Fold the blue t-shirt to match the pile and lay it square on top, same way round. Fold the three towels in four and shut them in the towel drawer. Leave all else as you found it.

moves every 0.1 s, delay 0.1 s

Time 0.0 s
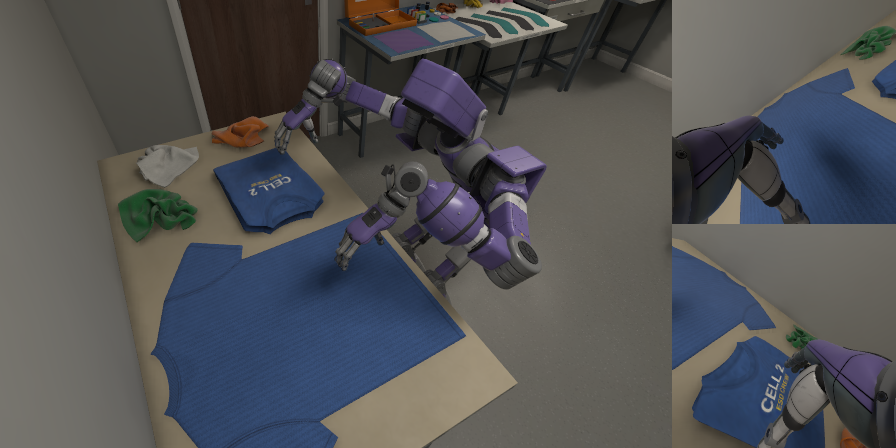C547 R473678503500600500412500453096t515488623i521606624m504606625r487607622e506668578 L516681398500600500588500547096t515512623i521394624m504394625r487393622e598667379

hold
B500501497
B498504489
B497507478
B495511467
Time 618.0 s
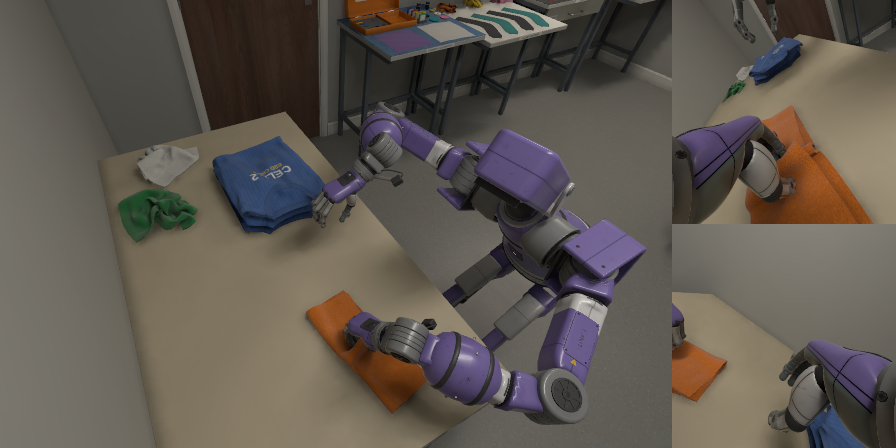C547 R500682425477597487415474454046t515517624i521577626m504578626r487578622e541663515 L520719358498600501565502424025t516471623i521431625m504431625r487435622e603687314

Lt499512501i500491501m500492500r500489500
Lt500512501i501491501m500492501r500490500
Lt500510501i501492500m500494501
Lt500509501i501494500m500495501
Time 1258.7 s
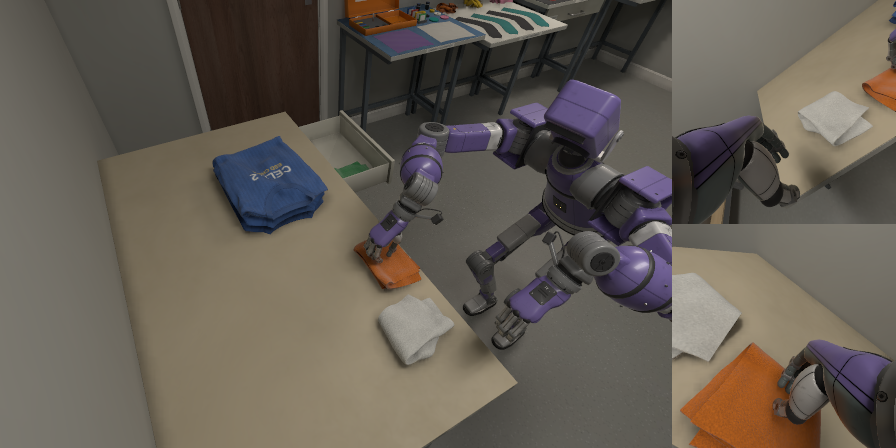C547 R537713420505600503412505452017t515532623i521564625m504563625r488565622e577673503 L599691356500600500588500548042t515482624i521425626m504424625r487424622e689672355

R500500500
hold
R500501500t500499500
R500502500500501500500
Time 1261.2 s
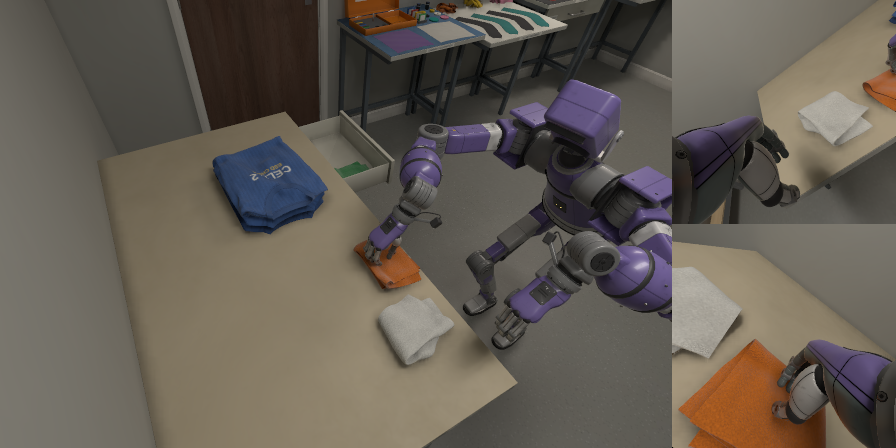C547 R537716420505600503412505453021t515529624i521565625m504565625r488565622e577675503 L599691356500600500588500548042t515482624i521425626m504424625r487424622e689672355

R500502501i500500501
hold
R500502500
hold
Rt501499500
Rm501500500
R501502501
R503502502i499500500
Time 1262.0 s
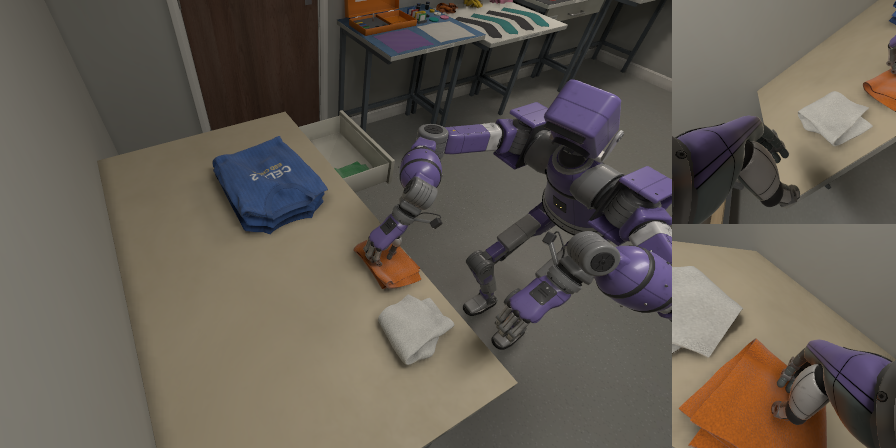C547 R537716420505600503412505453021t515529624i521565626m504565625r488565622e577675503 L599691356500600500588500548042t515482624i521425626m504424625r487424622e689672355

R505502502
R505501503
R506502504i500500499
R507502504
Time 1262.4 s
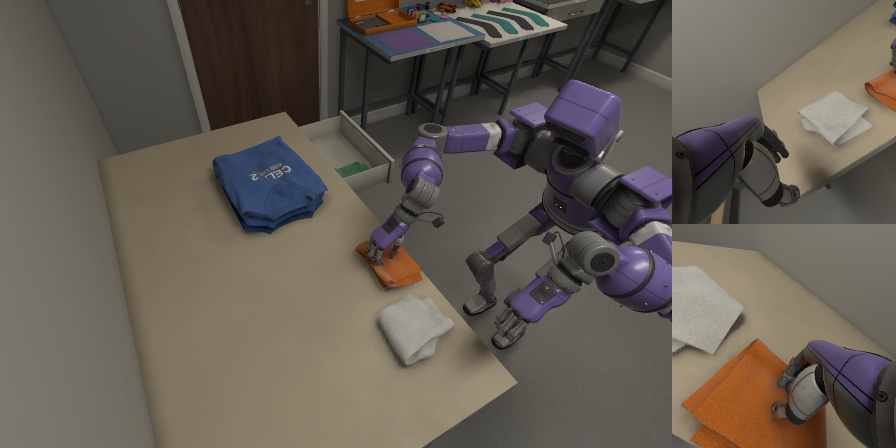C547 R539716421504600503412505453021t515529624i520565626m505565625r488565622e577675504 L599691356500600500588500548042t515482624i521425626m504424625r487424622e689672355

R508502504m499500500
R508501504t500499500
R508501505i501499500
R508502505
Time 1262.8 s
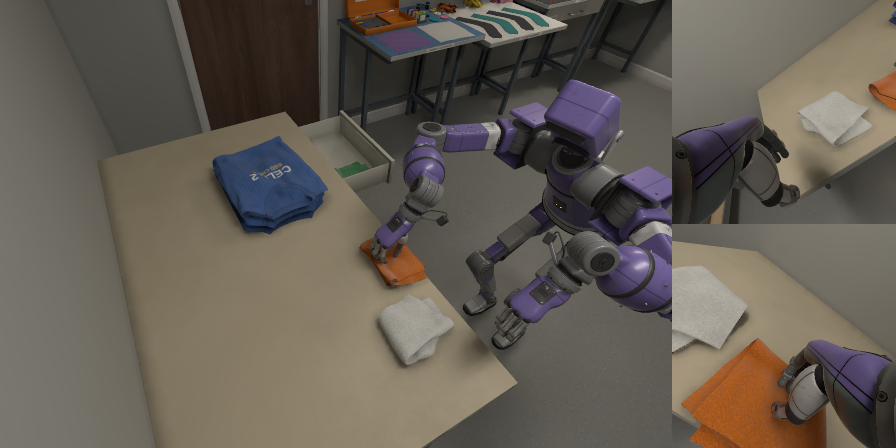C547 R542717422504600502412505453021t515529624i521565625m504565625r488565622e576675507 L599691356500600500588500548042t515482624i521425626m504424625r487424622e689672355

R508502504t499500500i500501500m500499499r500498500
R508501504t500506499i500499500m500498499r500495500
R508501505t501510497i500496499m500497499
R508502505t501513496i500493498m501496499
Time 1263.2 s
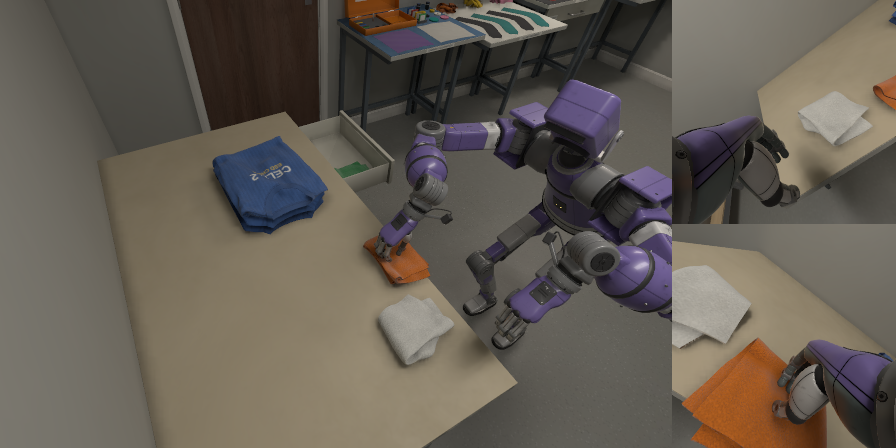C547 R544717424504600502412505453019t515530624i521565625m504564625r488563622e576676509 L599691356500600500588500548042t515482624i521425626m504424625r487424622e689672355

R507502504t501508498i500495499
R506501503t500502500i500498500m500498500r500499500
R506501503t500498501i500500501m500499500
R505501503t500497501r500498500
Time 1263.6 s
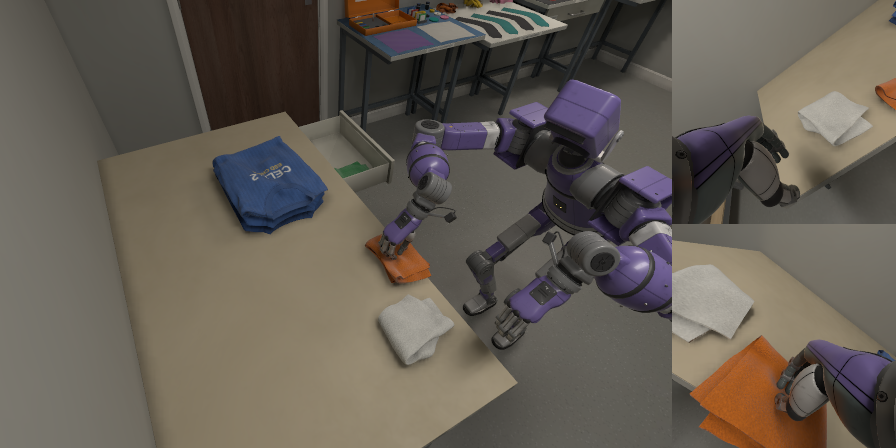C547 R547717426504600503412505453007t516540622i521561624m504561624r488560622e576676511 L599691356500600500588500548042t515482624i521425626m504424625r487424622e689672355

R504501502t499496501i500501500m500499500r500498500
R502501502r500498500
R501501501t499496501i500501500m500500501
Ri500501501
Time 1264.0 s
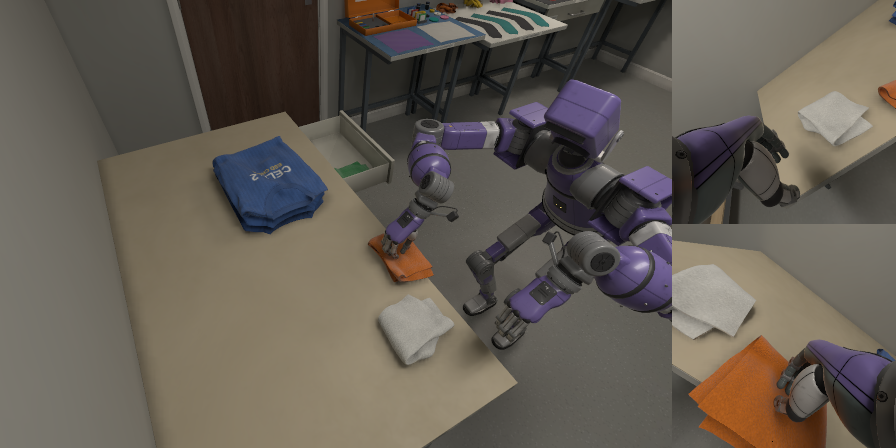C547 R549717427505600502412505453010t516536623i521562624m504561624r488558622e576676512 L599691356500600500588500548042t515482624i521425626m504424625r487424622e689672355

hold
Rt500497501i500501500
R500499500
R500496500499500501500t500497501i500502500m500501500r500502500
R500491500499500502500t500496501i500503501m500503500r500506500
R501484501498500504500t500493501i500505501m500507500r500510500
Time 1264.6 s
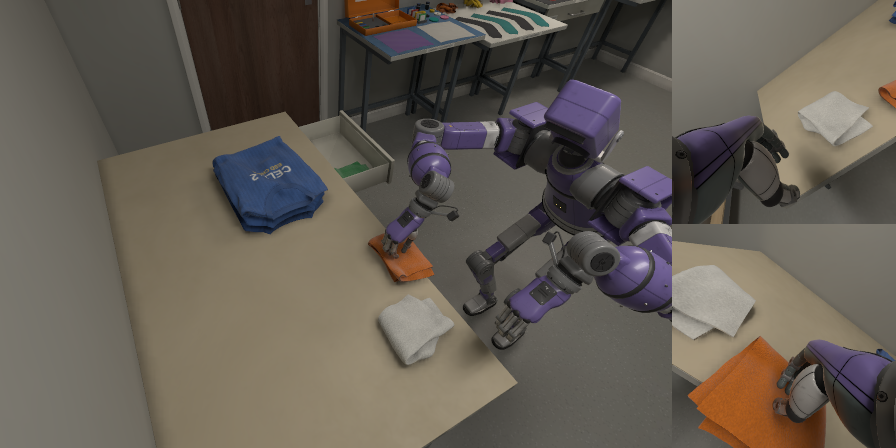C547 R549716427504600502412505453014t515533624i521563625m504561625r488558622e576676512 L599691356500600500588500548042t515482624i521425626m504424625r487424622e689672355

R502479501497499505500t500496500i500502500m500504500r500506500
R503481502496499507500t500493500i500506500m500507500r500508500
R504486502495500509500t500498500i500502500m500502500r500502500
R507493504494500512500t500493500i500506500m500506500r500506500
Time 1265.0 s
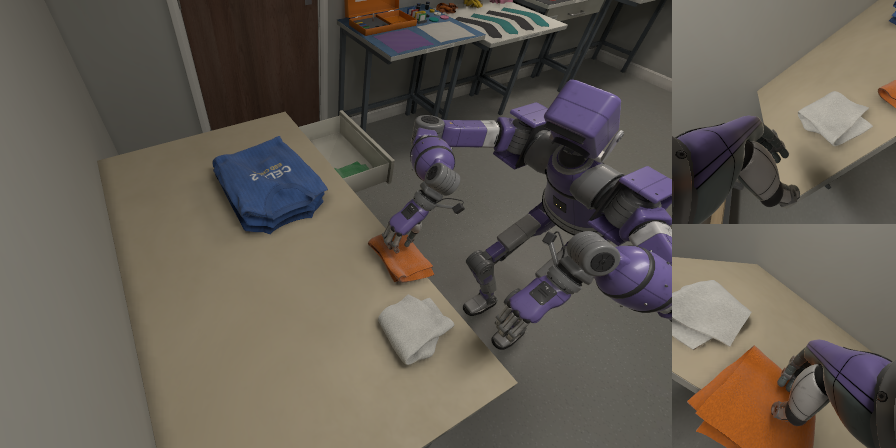C547 R549709427497600498412497452025t515527624i521567625m504567625r488568622e576674515 L599691356500600500588500548042t515482624i521425626m504424625r487424622e689672355

R511498507493500513500t500497500i500502500m500502500r500502500
R515501509493500514500t500492500i500507500m500507500r500507500
R517501510493500514500t500498500i500502500m500502500r500502500e501503516
R519502511492500514500t500493500i500507500m500506500r500507500
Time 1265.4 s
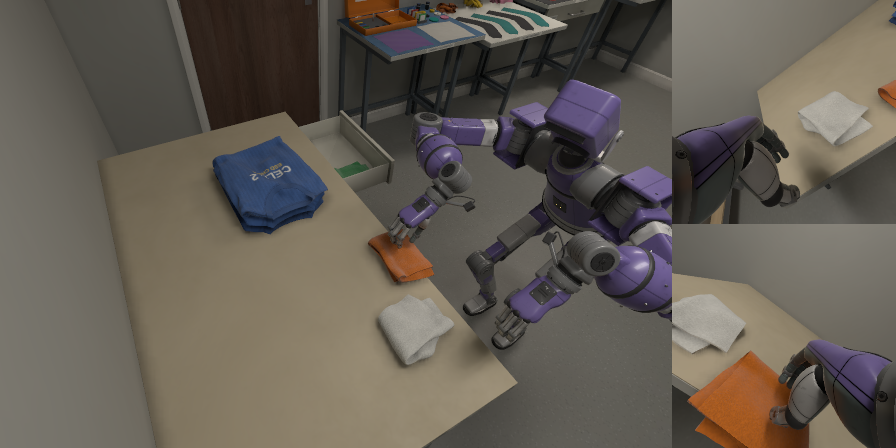C547 R553707429479597489415476453037t515521624i521573625m504573625r488573622e576675521 L599691356500600500588500548042t515482624i521425626m504424625r487424622e689672355

R519501512492500513500t500498500i500502500m500502500r500502500
R520503512493500513500t500493500i500507500m500507500r500507500
R519502511493500514500t500498500i500502500m500502500r500502500
R518503510492500515500t500493500i500506500m500506500r500506500
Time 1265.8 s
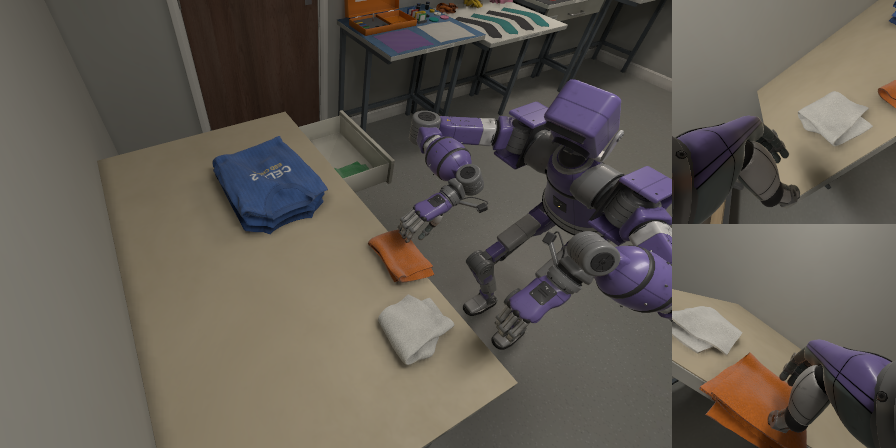C547 R560707433461589479421455457048t515516624i521578625m504578625r488579622e576678527 L599691356500600500588500548042t515482624i521425626m504424625r487424622e689672355

R515503509492500515500t500498500i500502500m500502500r500502500
R514506509492500515500t500493500i500507500m500507500r500507500e502515501
R513510508492500515500t500498500i500502500m500502500r500502500e502516499
R513514507492500515500t500494500i500506500m500506500r500506500e502520498
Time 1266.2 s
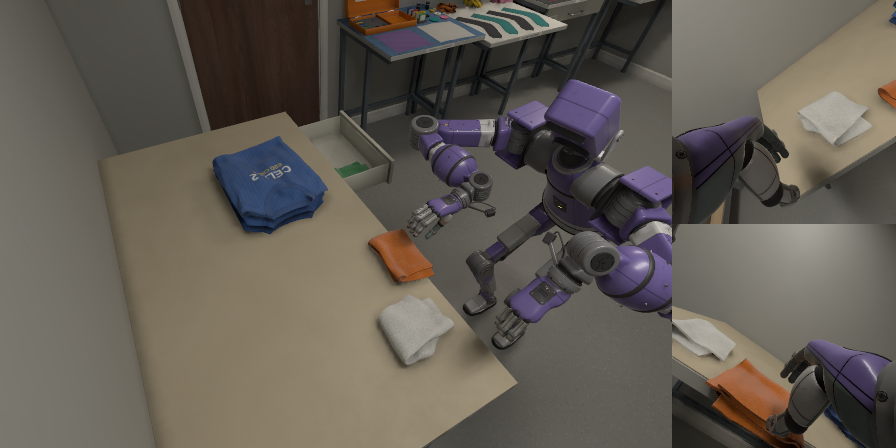C547 R566708437443576469433435463059t515510624i521584626m504584625r487584622e577684529 L599691356500600500588500548042t515482624i521425626m504424625r487424622e689672355

R512517507491500516500t500498500i500502500m500502500r500502500e503523497
R511519507491501516500t500494500i500505500m500505500r500505500
R511521506492500515500t500497500i500502500m500502500r500502500
R509520505493500514500t500496500i500504500m500504500r500504500e507528498
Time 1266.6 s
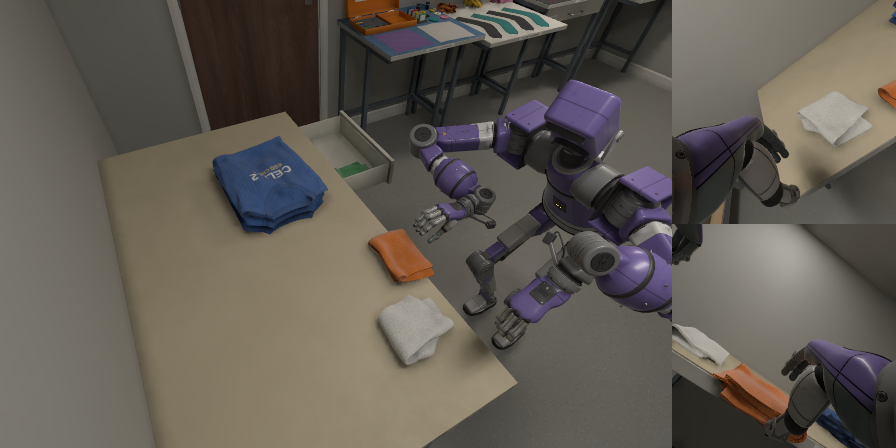C547 R570713439429560462448420471067t515506624i521588626m504588625r487589622e578693528 L599691356500600500588500548042t515482624i521425626m504424625r487424622e689672355

R508518505494500512500e509529502
R505514503495500509500t500498500e509525503
R504509502497500506500m500501500e507518503
R502505501498500503500
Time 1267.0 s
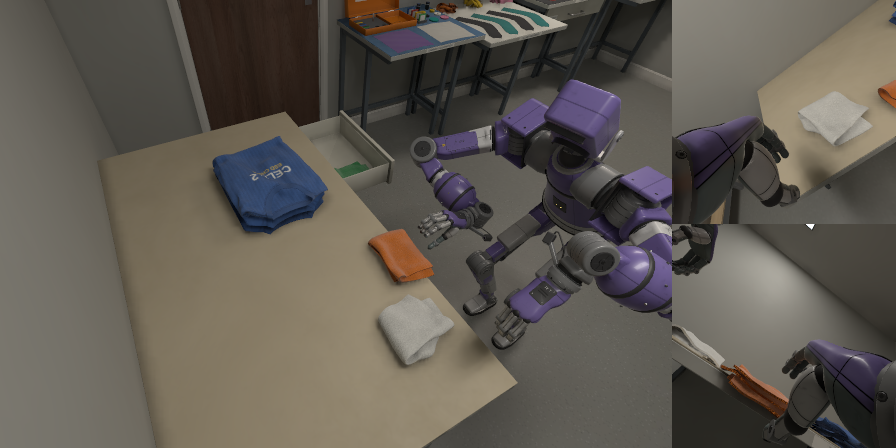C547 R574720442420541457464409480076t515501624i521593626m504593625r487593622e581704528 L599691356500600500588500548042t515482624i521425626m504424625r487424622e689672355

hold
hold
hold
R499500499500500501500
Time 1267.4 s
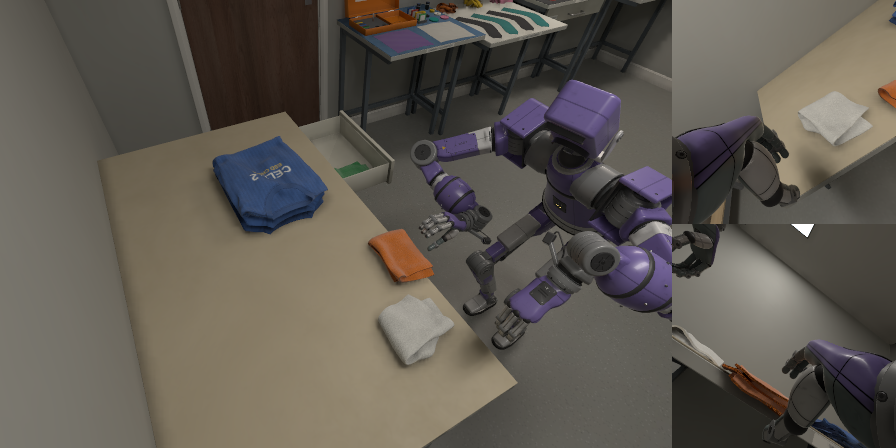C547 R574722442419538456467407482077t515501624i521593626m504593625r487593622e582707529 L599691356500600500588500548042t515482624i521425626m504424625r487424622e689672355

R497500498e502504501
R496501496499500502500t500502500m500499500r500499500e503506501
R496502496499500502500t501508500i500496500m500497500e503506500
R496502496499500502500t500503500i500499500m500499500e502504499
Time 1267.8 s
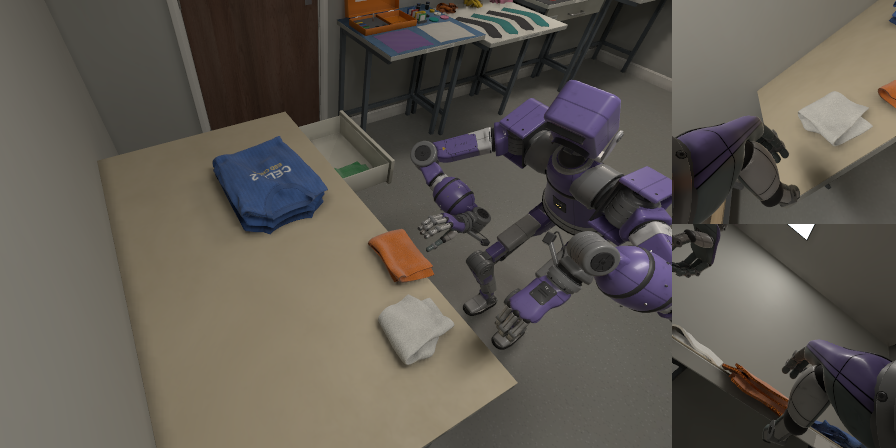C547 R573722441418536456469407483076t515502624i521593626m504592625r487593622e583708529 L599691356500600500588500548042t515482624i521425626m504424625r487424622e689672355

R496501496499500502500m500499500e502504500
R496501497498500502500t500498500i500499500m500499500r500498500e501503499
R495501497498500502500i500499500
R495501496499500503500
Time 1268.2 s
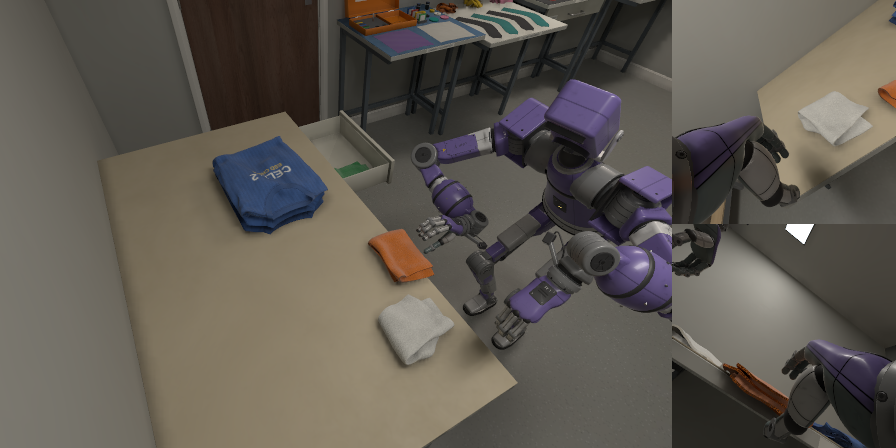C547 R571722439417533455471405485071t515504624i521590626m504591625r487591622e584710529 L599691356500600500588500548042t515482624i521425626m504424625r487424622e689672355

R495501496
R495501497499500502500
R495501497499500502500
R495501497i500499500m500499500
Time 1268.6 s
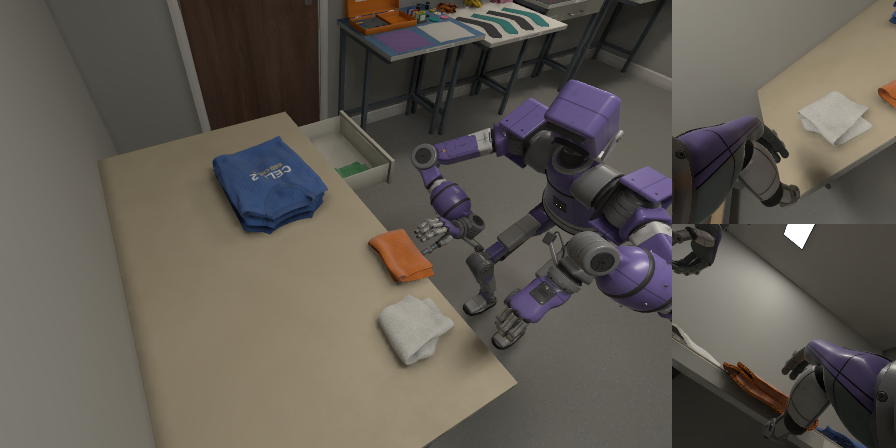C547 R569722438416529455475404486071t515504624i521590626m504590625r487591622e584710528 L599691356500600500588500548042t515482624i521425626m504424625r487424622e689672355

R495501497499500501500
R495500497
R495500497
R495499496
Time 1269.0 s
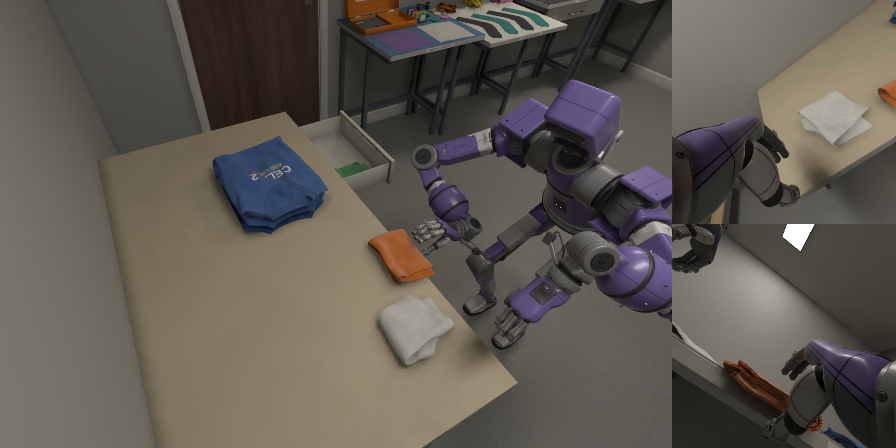C547 R567723436415528455476404487070t515504624i521589626m504589625r487591622e584710527 L599691356500600500588500548042t515482624i521425626m504424625r487424622e689672355

R495500496t500501500r500499500
R495500497
R495500497
R495500497
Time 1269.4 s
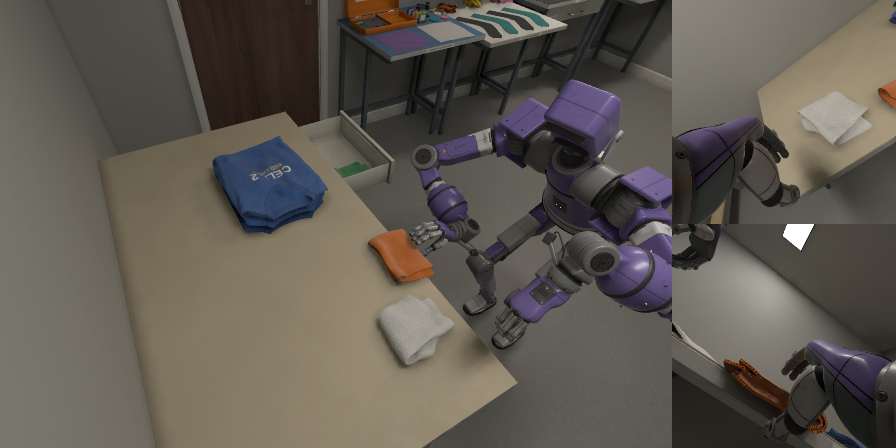C547 R565723435415528455476404487070t515505624i521589626m504589625r487590622e583710526 L599691356500600500588500548042t515482624i521425626m504424625r487424622e689672355

R495500497
R495500497i500501500
R495500497i500499500
R495500497e498496497
